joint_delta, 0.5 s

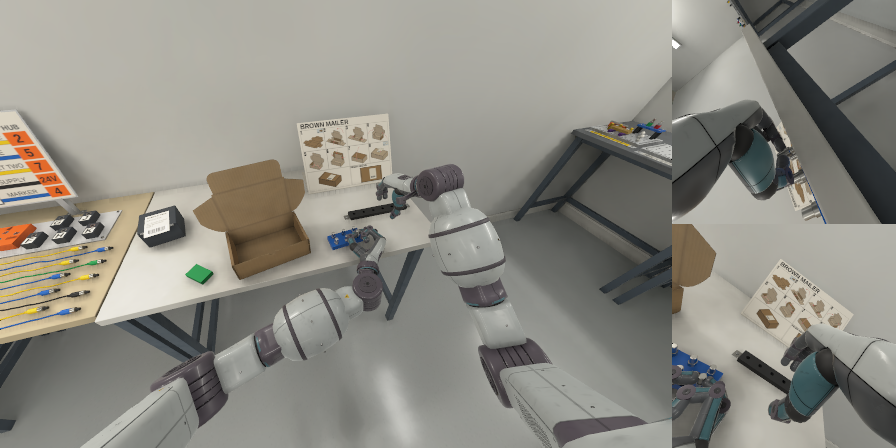R joints 41 24 -5 108 30 -77 1, 762 -266 966, 20 5 -98, 95 23 21, 67, tips 22 14 153, 30 101 155, 6 102 155. L joints 49 12 -70 95 -56 -56 -4, 716 -151 898, 92 40 1, -40 92 -2, 0, tips 25 -43 133, 27 -70 136, 9 -55 81. Torso joints 509. Base. Head -7 45. Camera 176 -10 1482, 70 -9 -71, -12 -99 0

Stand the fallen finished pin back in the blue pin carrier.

R500500500500500500500501t500500500i500500500m500500500 L498499499495495502505501t501496498i501503498m500501501 B500500500
